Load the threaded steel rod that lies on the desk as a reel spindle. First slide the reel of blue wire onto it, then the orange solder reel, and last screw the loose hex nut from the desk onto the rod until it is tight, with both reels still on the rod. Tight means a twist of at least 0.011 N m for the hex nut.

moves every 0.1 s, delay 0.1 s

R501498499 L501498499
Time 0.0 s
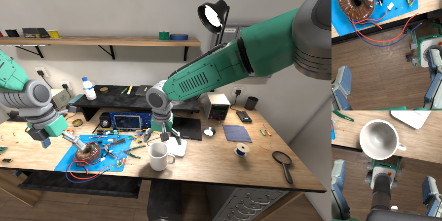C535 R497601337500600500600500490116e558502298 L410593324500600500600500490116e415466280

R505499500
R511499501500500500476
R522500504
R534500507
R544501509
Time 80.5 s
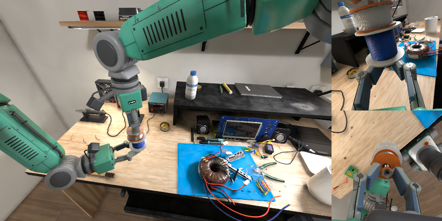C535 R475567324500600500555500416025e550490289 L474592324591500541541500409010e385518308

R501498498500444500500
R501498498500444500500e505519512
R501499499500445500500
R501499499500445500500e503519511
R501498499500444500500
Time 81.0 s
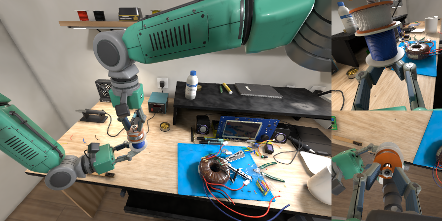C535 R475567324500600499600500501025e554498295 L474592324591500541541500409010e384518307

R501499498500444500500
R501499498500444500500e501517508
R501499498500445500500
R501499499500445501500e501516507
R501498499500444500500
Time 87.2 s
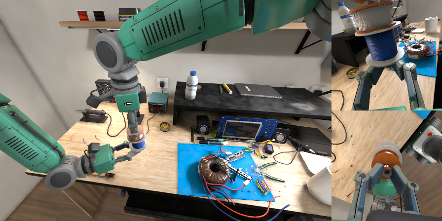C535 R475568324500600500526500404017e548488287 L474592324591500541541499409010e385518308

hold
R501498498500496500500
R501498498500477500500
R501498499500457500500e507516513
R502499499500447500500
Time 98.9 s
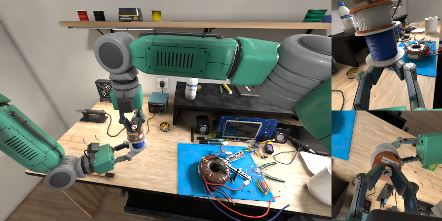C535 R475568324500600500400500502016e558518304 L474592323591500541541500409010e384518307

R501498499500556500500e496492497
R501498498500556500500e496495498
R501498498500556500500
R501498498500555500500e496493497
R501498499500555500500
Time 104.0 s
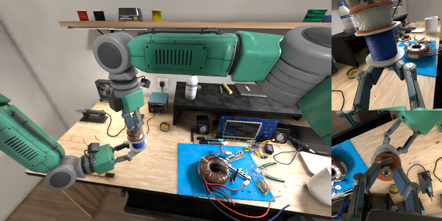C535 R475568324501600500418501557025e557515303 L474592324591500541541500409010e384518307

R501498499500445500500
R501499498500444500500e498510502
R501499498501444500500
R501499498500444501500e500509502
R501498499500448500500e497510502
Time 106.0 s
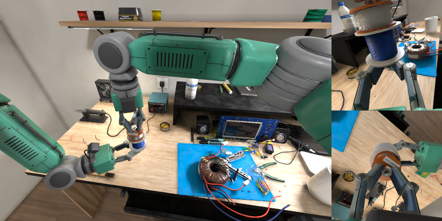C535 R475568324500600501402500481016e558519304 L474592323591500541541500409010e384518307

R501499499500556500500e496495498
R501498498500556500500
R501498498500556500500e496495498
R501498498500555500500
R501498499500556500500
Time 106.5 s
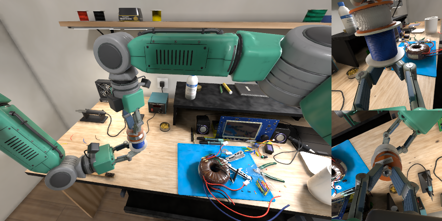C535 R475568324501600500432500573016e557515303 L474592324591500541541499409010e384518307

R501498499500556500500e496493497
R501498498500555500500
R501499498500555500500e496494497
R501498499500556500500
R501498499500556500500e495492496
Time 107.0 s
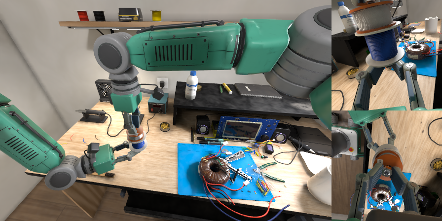C535 R475568324501600500525500597016e557510301 L474592323591500541541499409010e384518307

R501498499500556501500
R501498498500556501500e496490495
R501498498500556500500
R500498498500555500500e494491494
R500498499500556500500
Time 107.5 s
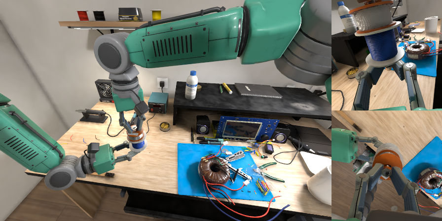C535 R475568324500600500595500530016e556503298 L474592324591500541541499409010e384518307

R501499499500556501500e494490494
R501498499500556501500
R502498499500555500500e492489492
R501498499500555500500
R501498499500556500500e490489490
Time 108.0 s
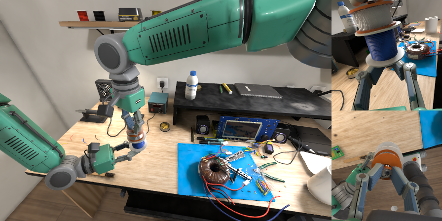C535 R475568324500600500577500436016e553496294 L474592324591500541541499409010e384518307

R501498498500552500500
R501498498500534500500
hold
hold
hold
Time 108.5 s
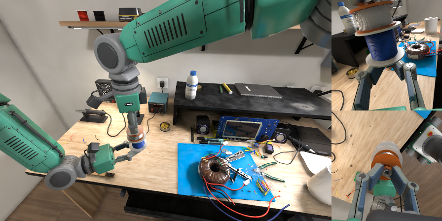C535 R475568324499600500526501404016e550490289 L474592324591500541541499409010e384518307

R502498499500500500510
R501498499500500500509
hold
hold
hold
hold
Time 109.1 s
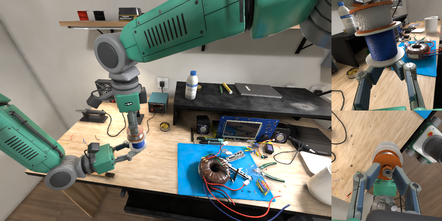C535 R475568324499600500527500404025e550490289 L474592324591500541541500409010e385518307

R502499498500488500500e501508506
R502499498500467500500
R501499499500451500500e506518514
R501498499500445500500
R501499499500444500500e505519512
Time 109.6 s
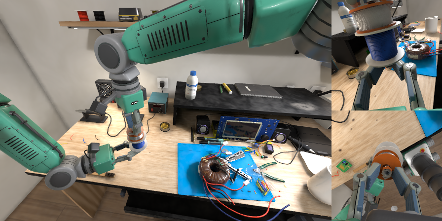C535 R475568324499600500570500428025e552494292 L474592324591500541541500409010e384518307

R501499498500444500500
R501499498500444500500e503518510
R501498499500445500500
R501499499500445500500e502518509
R501499498500444500500
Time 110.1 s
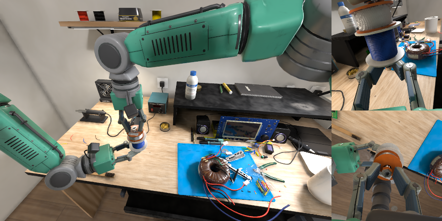C535 R475568324500600499598500521025e555502297 L474592324591500541541500409010e384518307

R501499498500444500500e501516507
R501499498500445501500
R501499499500444501500e500515506
R501499499500444500500e499515505
R501498499501444500500
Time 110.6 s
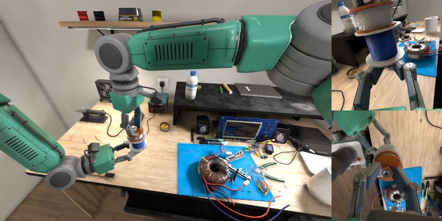C535 R475569324500600499534501594025e557508300 L474592324591500541541500409010e384518307

R501498498500445500500e498513504
R502498498500445500500
R501499499500444500500e498513504
R501499499501444500500
R501499498500444500500e498512503
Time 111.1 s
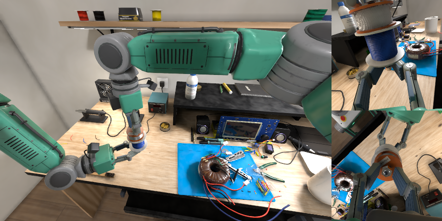C535 R475569324501600500439501579025e557514302 L474592324591500541541500409010e384518307

R501499498500444500500
R501499499500444501500e498511503
R501499499500445500500
R501499499500445500500e498510502
R501498498500444500500e499510502
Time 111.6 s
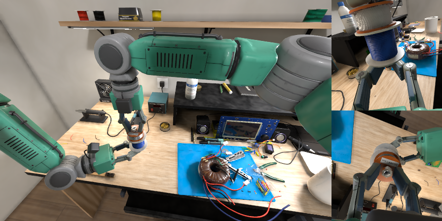C535 R475569324501600500400501491025e558518304 L474592323591500541541500409010e384518307

R501499498500444500500
R501498499500457500500e498507501
R501498499500478500500
hold
hold
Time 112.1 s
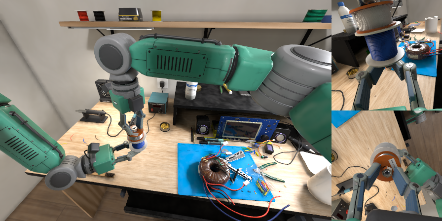C535 R475569324500600500430500429025e558522305 L474592324591500541541500409010e384518307

R501499498500500501475
hold
hold
hold
hold
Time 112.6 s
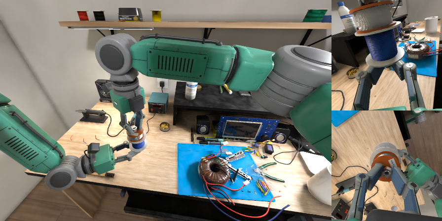C535 R475569324500600500430500429016e558522305 L474592324591500541541500409010e384518307

hold
R501498499500512500500
R501498499500534500500e496497499
R501498498501550500500
R501498498500555500500e497494498
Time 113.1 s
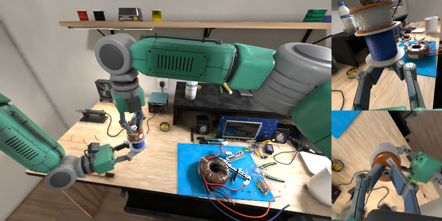C535 R475569324500600500411500454016e558521304 L474592324591500541541499409010e384518307

R501498498500555500500e497495498
R501499499500556500500e497496498
R501498499500556500500
R501498498500555500500e496495498
R501498498500556500500
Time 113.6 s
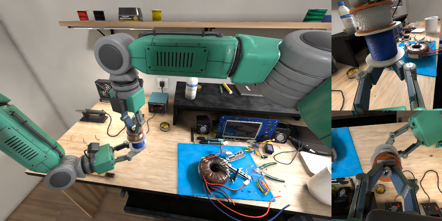C535 R475569324500600500413500550016e558517303 L474592324591500541541499409010e384518307

R501499498500556500500e496494498
R501498499500556500500
R501498499500556500500e496494497
R501498499500556500500
R501498498500556500500e496494497
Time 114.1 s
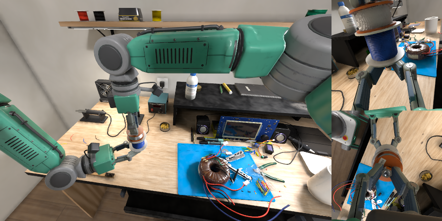C535 R475569324501600500496500600016e557512302 L474592324591500541541499409010e384518307

R501498498500555500500
R501499498500555501500
R501498499500556501500e495491496
R501498499499556500500
R501498499499556500500e494491495
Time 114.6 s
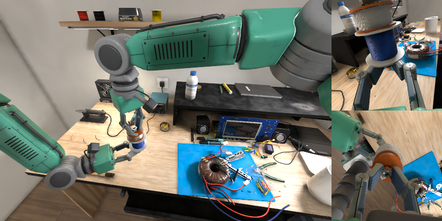C535 R475569324500600500582500557016e556506299 L474592324591500541541499409010e384518307

R501498499500556500500
R501498498501555500500e494489493
R501498498501555500500
R501499498500556500500e493490493
R501498499500556500500
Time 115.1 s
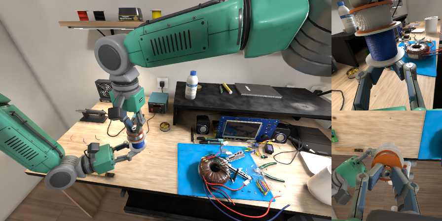C535 R475569324500600500592500461016e554499296 L474592323591500541541499409010e384518307

R501498499500556500500e491489491
R501498499500556500500
R501498498500543500500
R501498498500522500500
Re498504502
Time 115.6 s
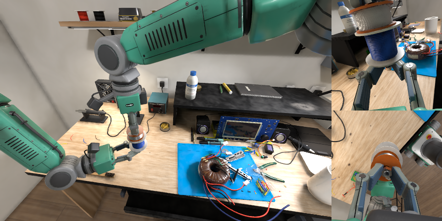C535 R475569324500600500528500404016e550492290 L474592324591500541541499409010e385518308

hold
hold
R501498499
R501498499500500500510
R501498499500500500509
hold
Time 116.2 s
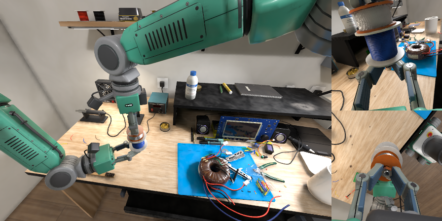C535 R475569324500600500527500404016e550492290 L474592324591500541541499409010e385518307

hold
hold
R501499498
R501499498500488500500
R501499498500467500500
R501498499500451501500e507517512
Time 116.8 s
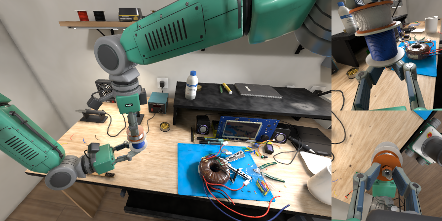C535 R475569324500600500532500405025e551492291 L474592324591500541541500409010e385518307

R502498499500445501500
R502499499500444500500e506519512
R501499498501444500500
R501499499500444500500e502518510
R501498499500444500500
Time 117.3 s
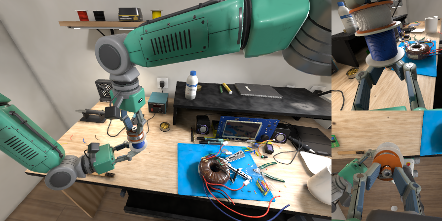C535 R475569324499600500596500471025e555499296 L474592324591500541541500409010e384518307

R501498499500445500500e501518509
R501498498501444500500
R501499498500444500500e500517507
R501499499500444500500
R501499499500444500500e499516506
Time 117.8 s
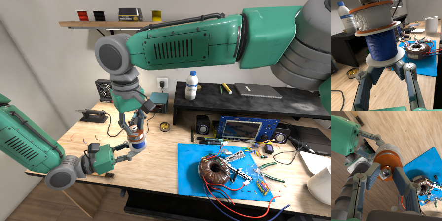C535 R475569324500600499575500566025e556507300 L474592324591500541541500409010e384518307

R501498498500445500500
R501499498500445500500e500513504
R501498499500444500500
R501498499500444500500e499514504
R501498499501445500500
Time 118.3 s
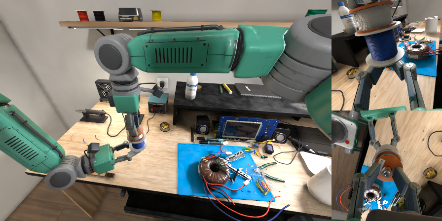C535 R475569324501600499485501599025e557512302 L474592324591500541541500409010e384518307

R501499498500445501500e499513504
R501499498500444500500
R501499499500444500500e498510502
R501498499500444500500
R501498498500444500500e498510502
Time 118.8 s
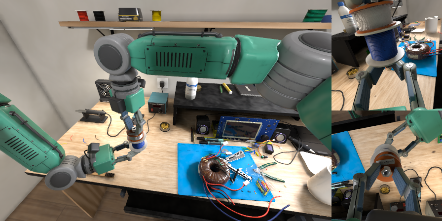C535 R475569324501600500408501540025e557517303 L474592324591500541541500409010e384518307

R501498498500444500500
R501499498500444500500e498510502
R501498499500444501500
R501499499500457501500e499508502
R501499499500478500500
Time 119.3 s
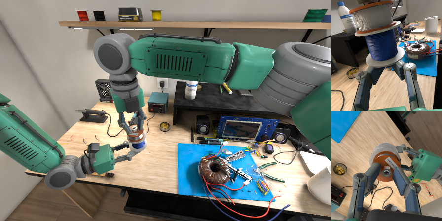C535 R475569324500600500417500444025e558521304 L474592323591500541541500409010e384518307

hold
hold
R501498498501500500475
hold
hold
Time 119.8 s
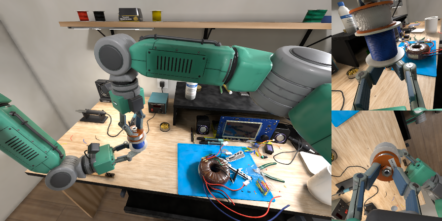C535 R475569324500600500430501428025e557522305 L474593323591500541541500409010e385518307

hold
hold
hold
R501498499500513500500
R501498499500534500500e498500499
